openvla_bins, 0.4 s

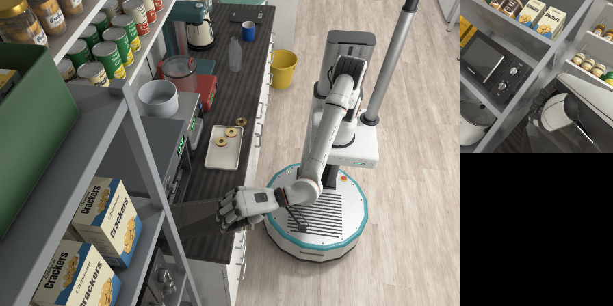R -10 246 1191, -61 59 53, -77 -29 -57, 4, tips 21 54 177, 29 79 178, 6 79 178, -17 79 173, -39 82 155. Camera 2177, -4 -64 -77

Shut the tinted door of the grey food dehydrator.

130 81 168 128 123 122 7 128 128 128 128 128 128 128 128 128 128 128 128 128 128 128
